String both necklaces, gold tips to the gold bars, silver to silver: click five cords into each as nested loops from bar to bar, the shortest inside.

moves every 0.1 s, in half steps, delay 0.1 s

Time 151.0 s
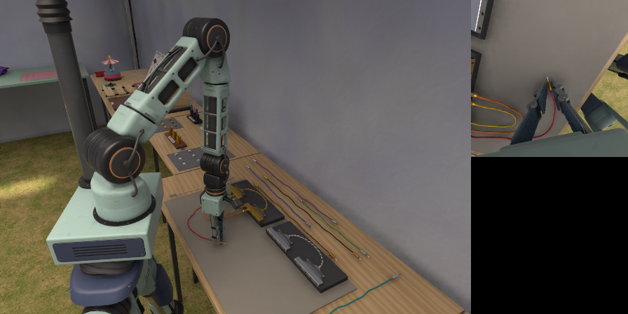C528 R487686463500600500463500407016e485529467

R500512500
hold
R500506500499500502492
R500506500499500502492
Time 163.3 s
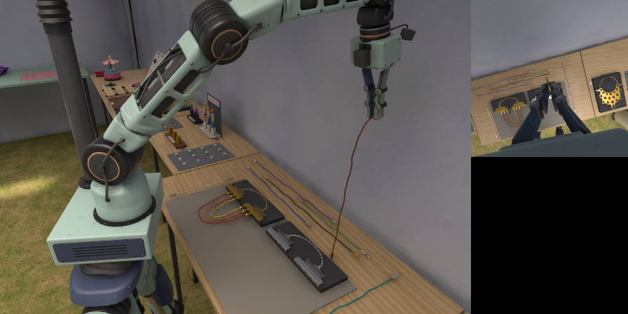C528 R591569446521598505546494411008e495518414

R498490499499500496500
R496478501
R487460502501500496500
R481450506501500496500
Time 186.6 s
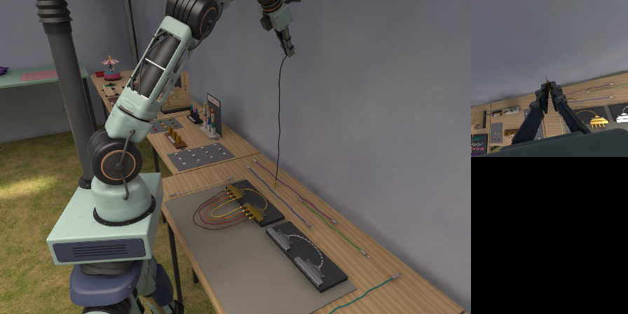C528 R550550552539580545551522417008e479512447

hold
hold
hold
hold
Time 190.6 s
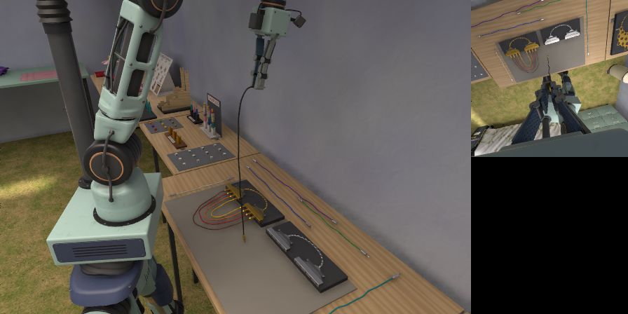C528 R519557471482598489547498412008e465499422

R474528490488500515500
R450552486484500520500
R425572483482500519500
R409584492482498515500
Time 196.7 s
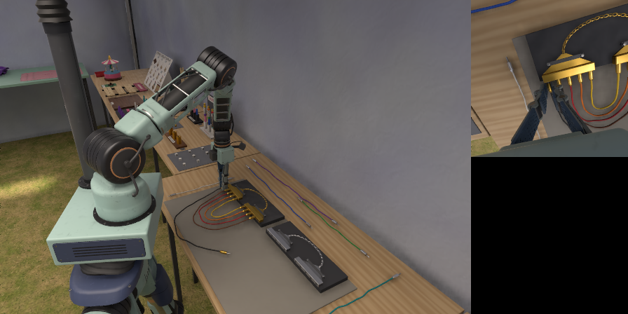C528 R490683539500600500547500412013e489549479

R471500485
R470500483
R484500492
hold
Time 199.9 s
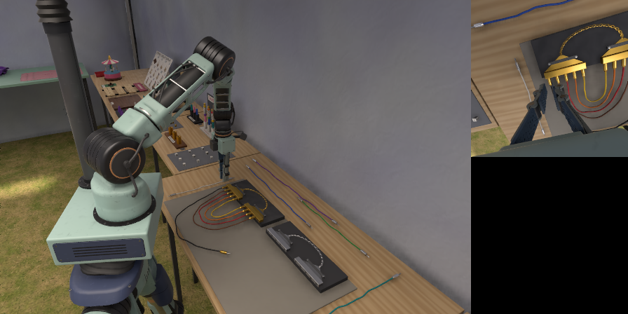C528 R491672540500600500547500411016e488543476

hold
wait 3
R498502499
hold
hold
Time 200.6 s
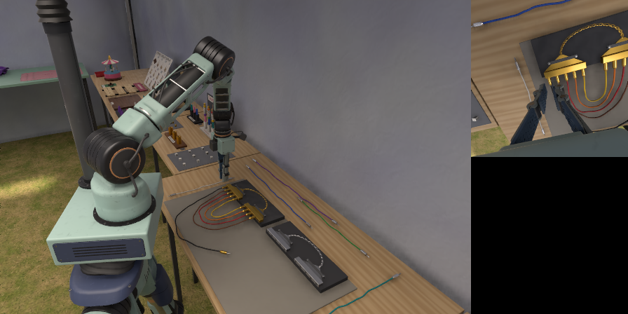C528 R490673540500600500547500411016e488543476

hold
R502496484500504500500
R503494463500510500500
R506488432501518498500e503458463
R508486403500526500500
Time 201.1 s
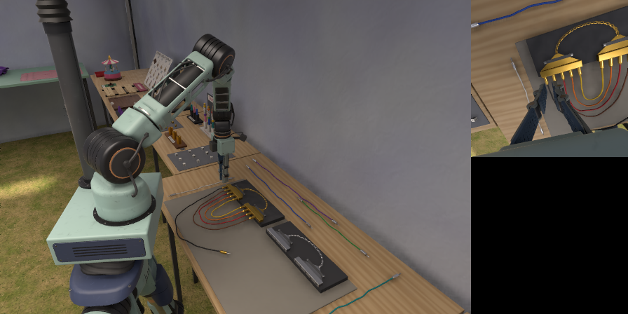C528 R490672534500600500542500409016e488537472

R509486384500530500500
R509488378498532499500
R508492373497534501500
R509498371497534501500
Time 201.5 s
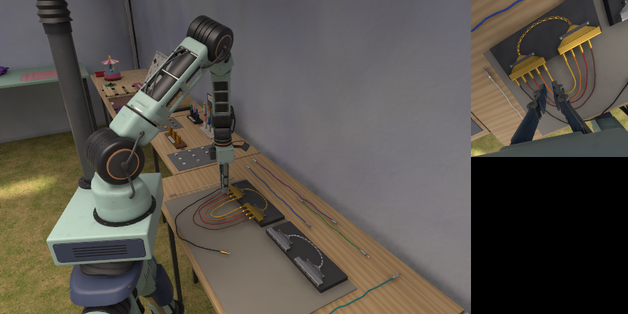C528 R492669509501600501520500402016e486524459

R509502376500532500500
R508506375498532499500
R508512373497534501500
R509516376497534501500
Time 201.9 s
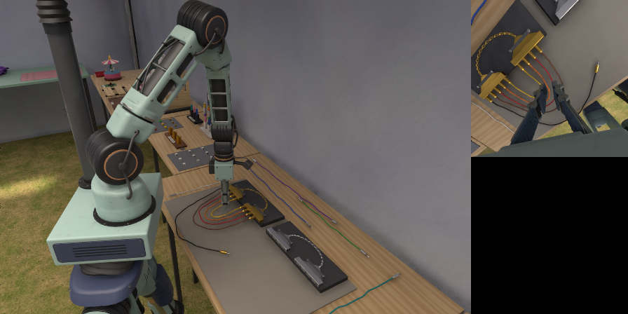C528 R494670481500600501495501400016e484517451

R508518379497532501500
R506518391498528499500
R506516421498520499500
R504510455498512499500
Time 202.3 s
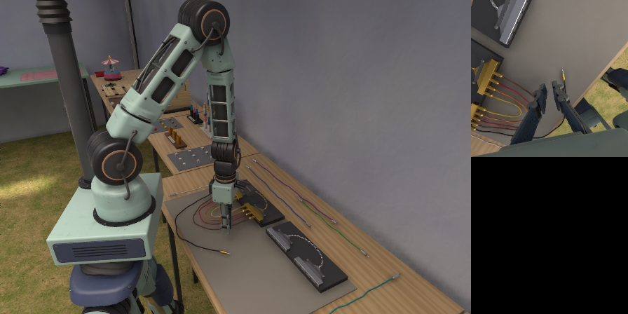C528 R495674455500600501471501404016e487517446

R502504477
hold
R500500500
hold
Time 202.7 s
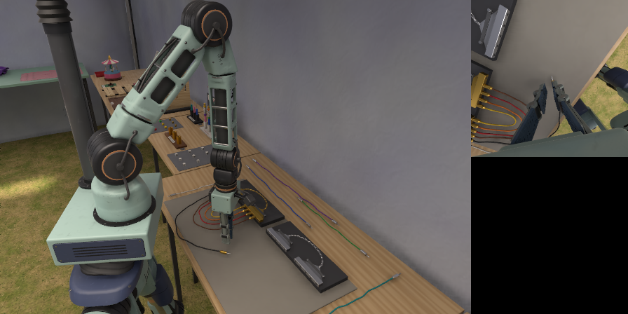C528 R495674452500600500468500405016e487517447

R500502500
R496510501
R490520498
R484534498
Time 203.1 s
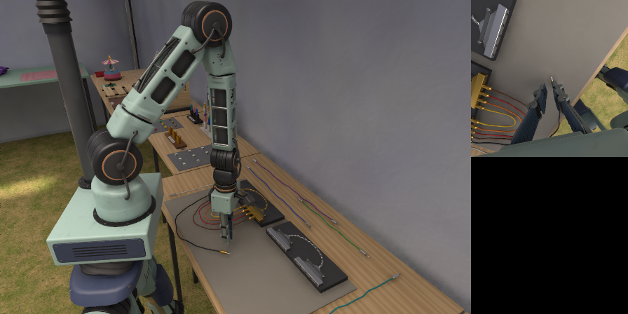C528 R495677452500600500468500405016e487519450

R480544497e506544566
R484540496500498500500e503544561
R491532497e502536546
R496524499e504528531
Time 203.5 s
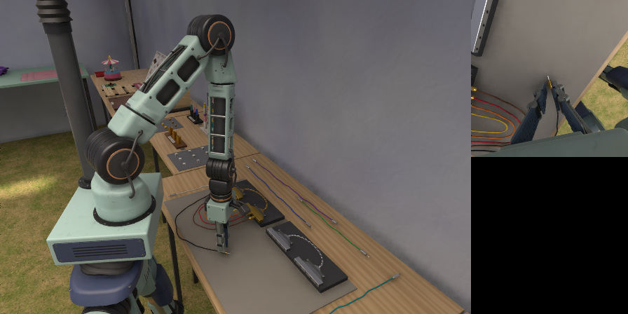C528 R491684451500600500469500405016e489528462

R500518500e503522520
R500512500e502512511
Re501504504
R500504500500500500484
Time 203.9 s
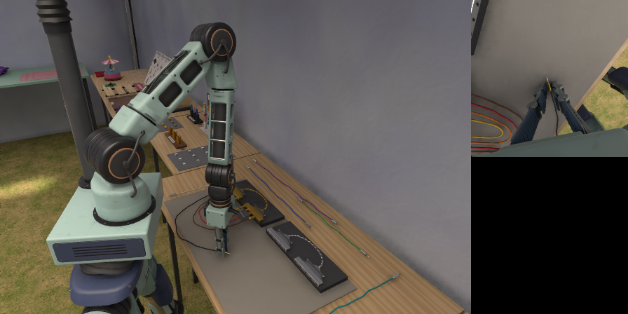C528 R491687451500600500469500405016e489530464

hold
hold
hold
hold
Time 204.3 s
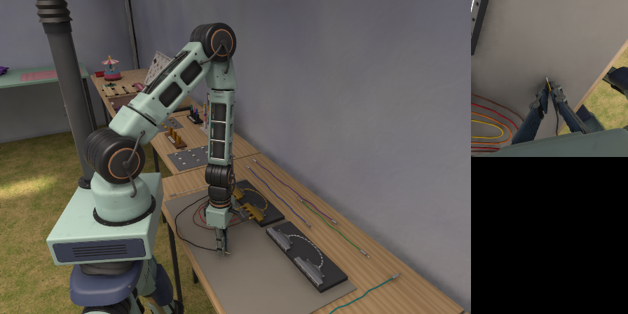C528 R491687451500600500469501405008e489531464

hold
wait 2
R499486502
R504472508500494500500
R517470534499474502500
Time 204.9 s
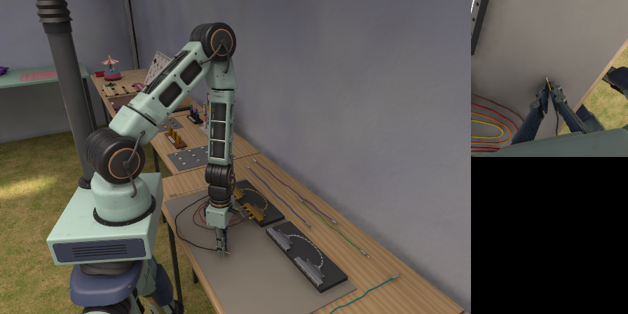C528 R491685451501600500470500405008e488527462

R532476563499454502500
R543486580500442500500
R546492585502438501500
R545496587502438501500e549520454
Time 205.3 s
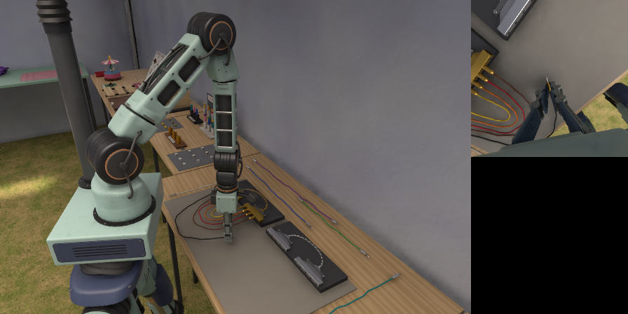C528 R498681465500600499506499400008e492525452

R541496579502442501500e545528463
R534496564503454499500e532524476
R521498542503472499500
R508500518502486501500
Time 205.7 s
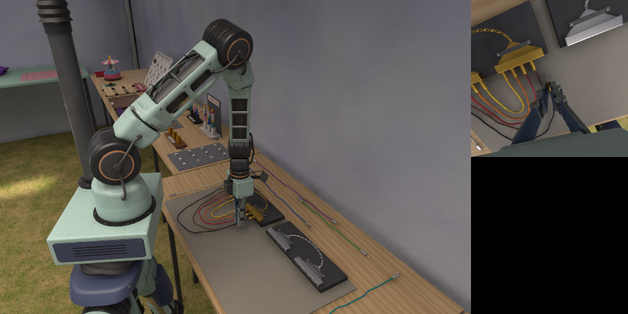C528 R507680481500600500545500410008e500530447

R502500505
R500500500
hold
R500500500
R510506497
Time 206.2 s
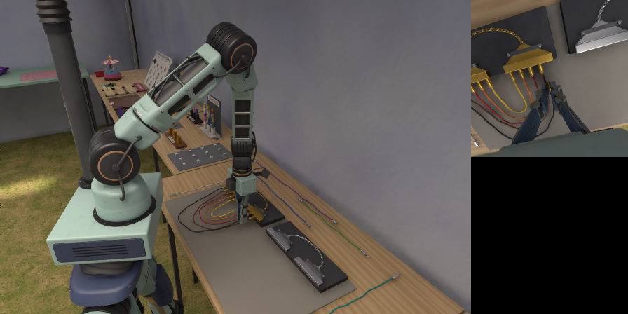C528 R507680482500600500546501411008e501531446

R519510494
R528514493
R533514497
R529510502
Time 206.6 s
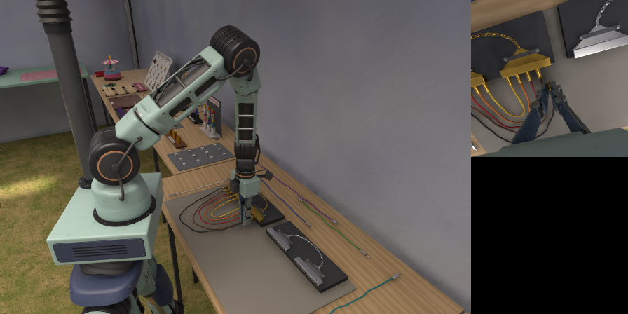C528 R512682481499600500546500411008e504534444

R521502508
R518500509
R518500509501500498500
R521500512501500496500
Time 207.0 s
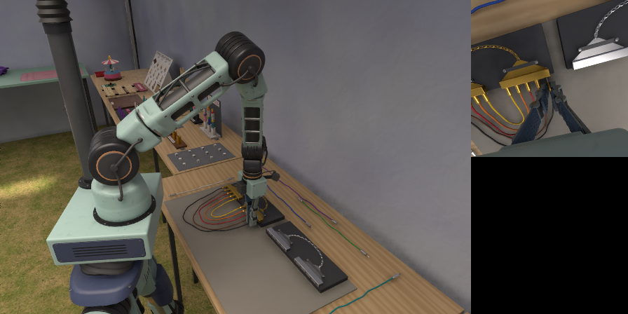C528 R516683482499600500546500411008e506536443

R525500513502500494500
R527498514
R530498517505500493500
R530498517
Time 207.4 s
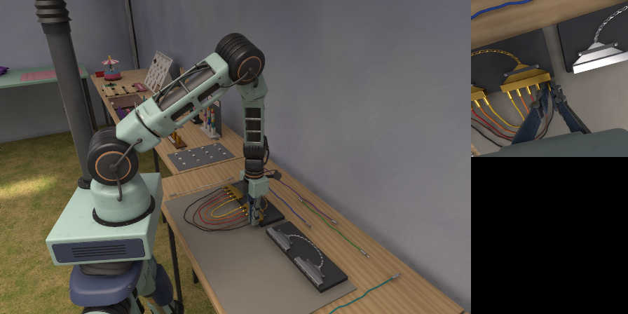C528 R518683483500600500546500411009e506537443

hold
R510498508503500497500
R497498501500500500500
R496498499
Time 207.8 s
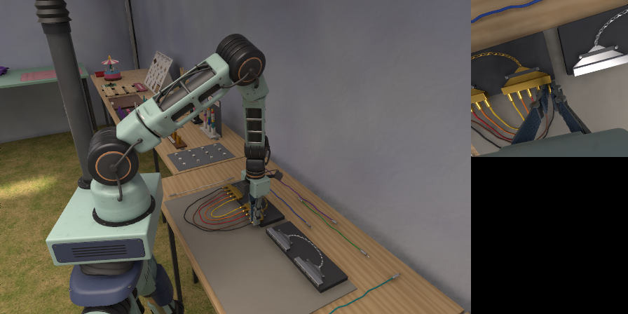C528 R519683483501600500546500411008e506537444

hold
R496498499
hold
R496498499499498502510
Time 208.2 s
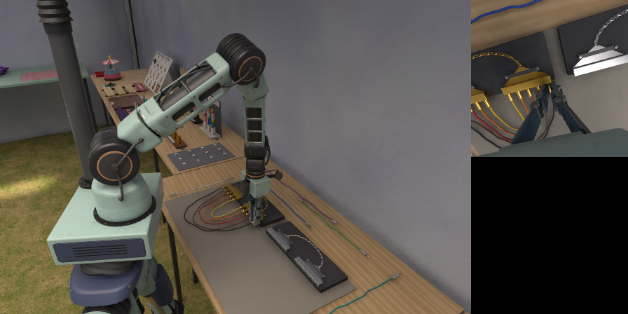C528 R519683483501600500546500411008e506536444

R496498499499498502505
hold
hold
R496500499
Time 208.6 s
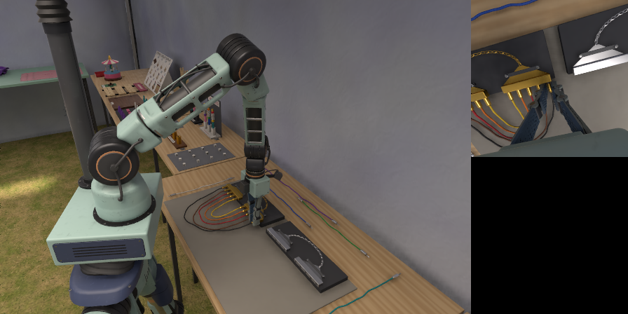C528 R519683483500600500547500412013e506536443

R480500491
R466500481
R473500486
hold
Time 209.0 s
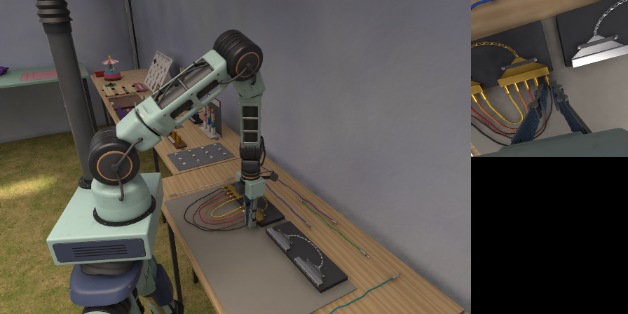C528 R513683481500600500547500412013e504534445

hold
R500500500500500500487
hold
hold
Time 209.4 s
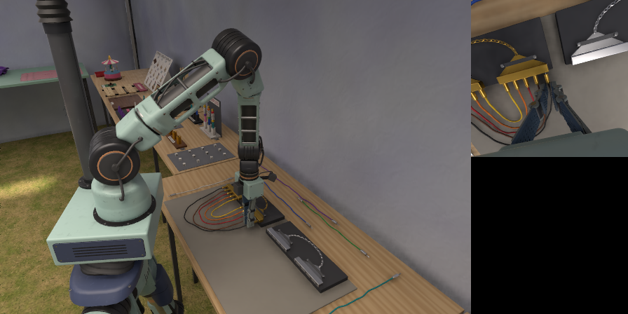C528 R513683481500600500547500412006e503534445

hold
R504500501
R516500508503500497500
R531498515504500495500
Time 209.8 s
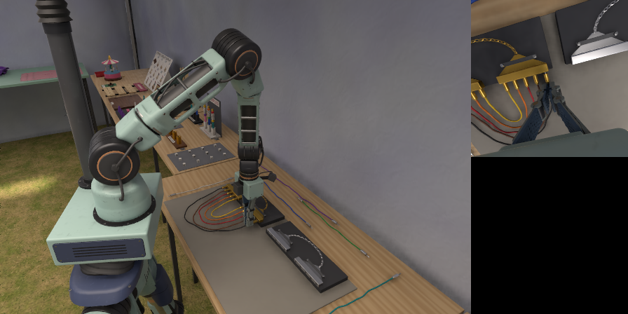C528 R513683480500600500547500412003e504534445

R541496521505500493500e503502499
R548496526505502491500e502502501
R542498524e498500506
R540498523e493496508
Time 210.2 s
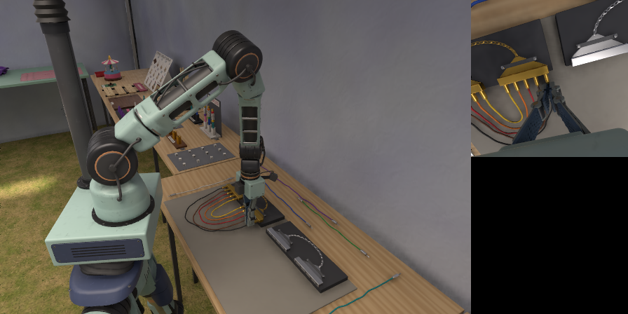C528 R514683481500600499546499411003e505535444

R523500513505500493500e494494504
R505502504503500499510e496494501
R502502501503500499507e497496503
R502500501
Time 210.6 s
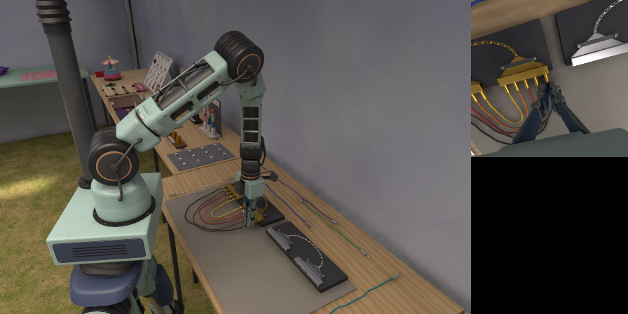C528 R514683481499600500546500411012e505535443

hold
R500498500
R504484501
R509468505500500500503
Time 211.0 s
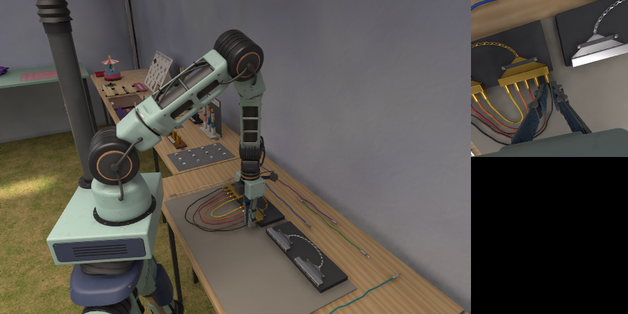C528 R515682481500600500546500411013e504534443

R520454509
R527450514
R521466512
hold
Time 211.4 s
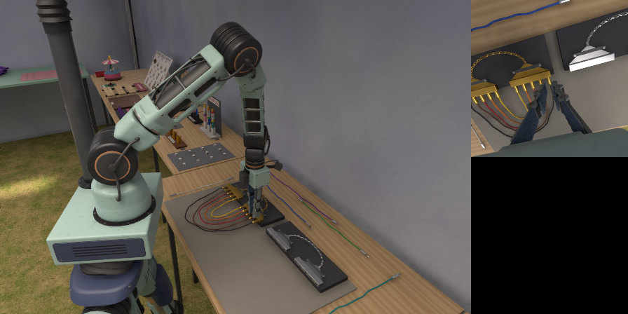C528 R519673484500600500546500411016e503530438

hold
hold
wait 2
R496498516
R491496535
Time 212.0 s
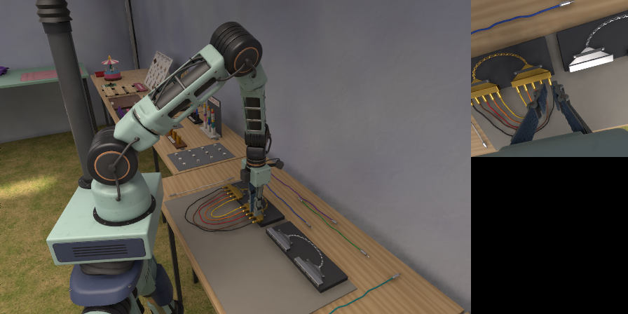C528 R519673484500600500546500411016e503530438

R482492566500498500500
R473490590
R468490610e491524560
R467492620500498500500
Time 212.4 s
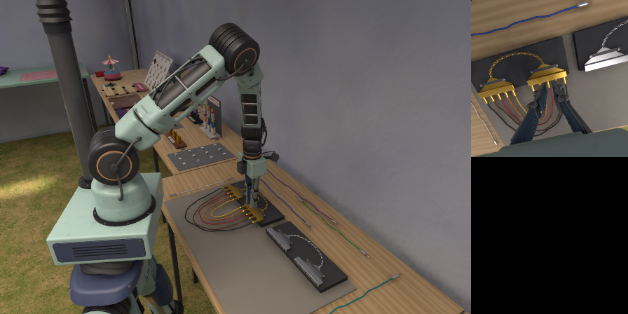C528 R515671500500600500547500412016e501533449

R467496618
R467498618
R466504622
R469508619500498500500e479558573
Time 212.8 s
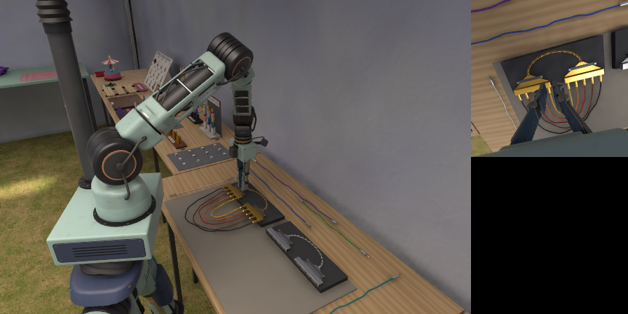C528 R507670530500600500548500412016e497542466

R470512617e476564572
R467516618e469570574
R468518612e461572571
R473520603e457574565
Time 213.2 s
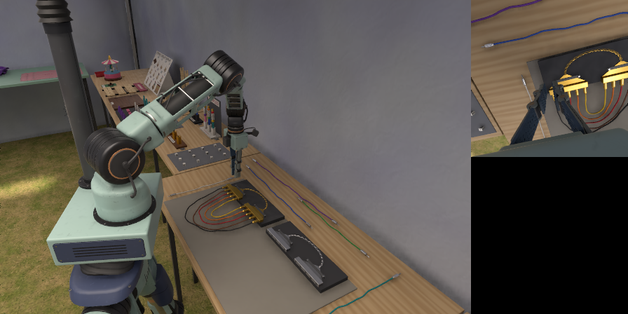C528 R501673553499600499549499413016e491558482

R481516576503498499500e464558546
R489510547e475536527
R497504520e490514509
R500500506
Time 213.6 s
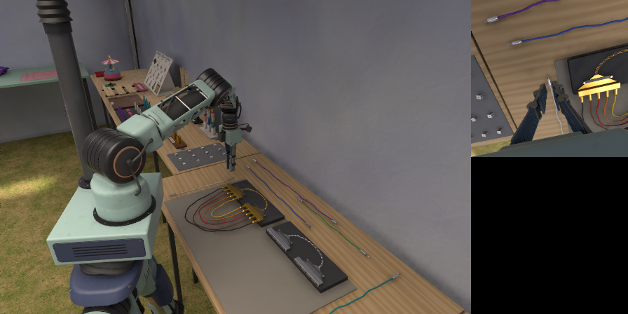C528 R497676567500600499549500413016e485568490

hold
hold
hold
hold
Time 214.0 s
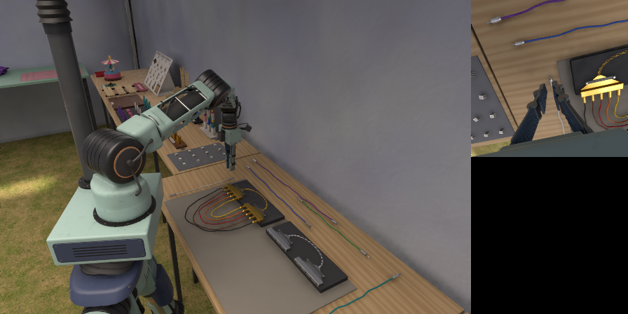C528 R497676567500600500549500413016e485568489

R499510497500502500500
R498520495
R493536491500504500500
R491544488500506500500
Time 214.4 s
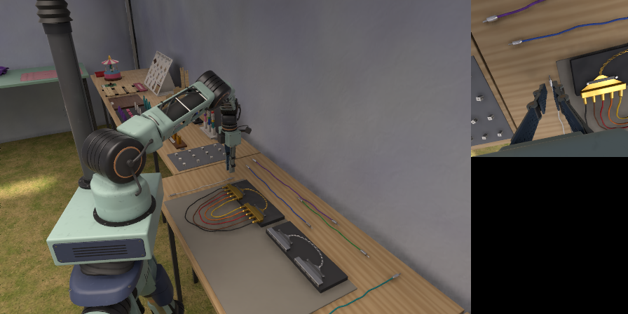C528 R496680566500600500548500412016e485569490

R493542491500504500500
R498530495
R499522497
R501520498
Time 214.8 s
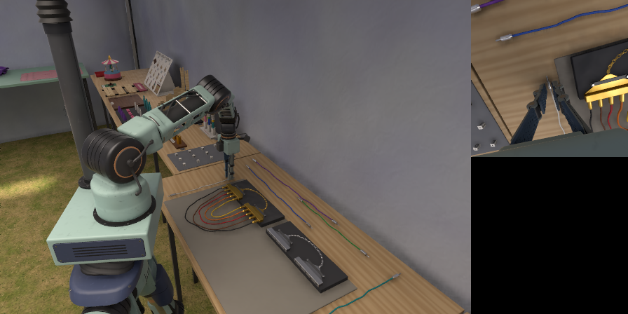C528 R495687565500600500546500411016e485573490

R500512500
hold
R500504500500502500484
hold
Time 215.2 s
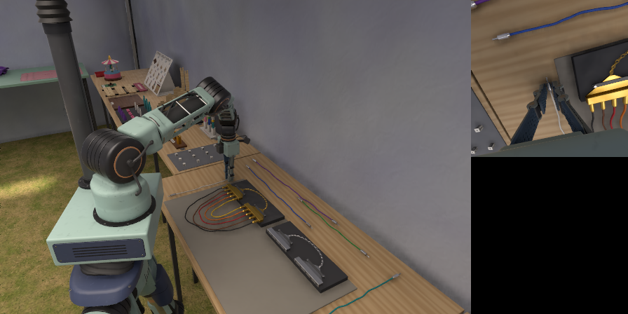C528 R495688565500600500546500411014e485573490

hold
hold
hold
hold
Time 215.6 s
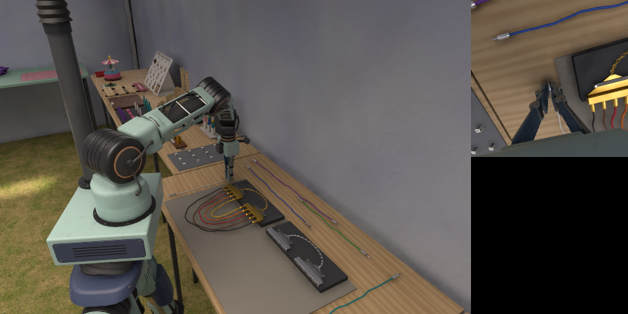C528 R495689565500600500545500411008e485573490

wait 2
R501486498
R497464497
R480434491
R457414478e500412477
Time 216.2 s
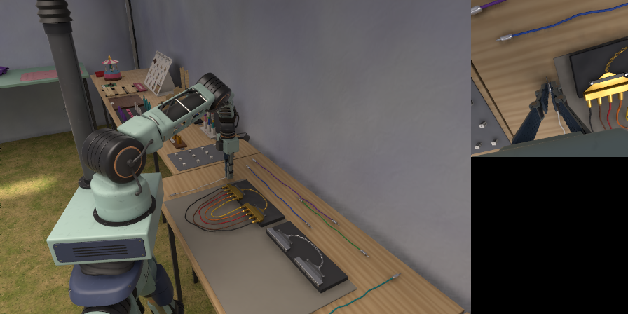C528 R492679563500600501545501411008e485566489

R435406468e493400472
R419406460e481398470
R414408456e474402467
R413410453497498501500e470408466
